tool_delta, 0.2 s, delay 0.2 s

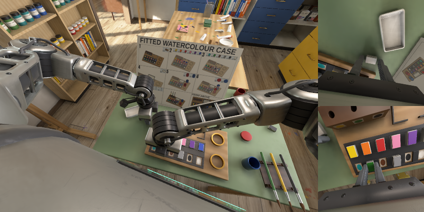R 16 474 119, 0 100 -1, 96 -1 -29, 19. L -49 491 265, 0 100 0, 10 0 99, 42. Base. Head 20 56. Camera 509, 0 83 56, 100 0 0

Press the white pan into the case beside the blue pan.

R500500498500500499515 L500500500500500499458 E499500
